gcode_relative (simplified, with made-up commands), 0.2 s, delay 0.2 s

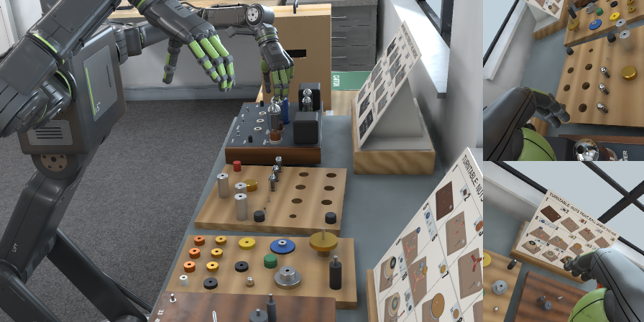R 421 -337 454, 0 0 -100, 97 -26 0, 96, tips 15 -12 123, 21 106 124, 4 106 125, -13 107 122, -28 104 102. L 482 289 216, -1 1 -100, -52 86 1, 56, tips 14 -11 124, 24 -82 126, 6 -82 125, -10 -41 63, -22 -39 56. Base. Camera 650 -1253 735, -16 89 -42, 99 14 -7

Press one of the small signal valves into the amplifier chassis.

T2 G91 G1 X2.6 Y-14.6 Z-13.1 A0.0 B-0.6 C7.4 S54.6
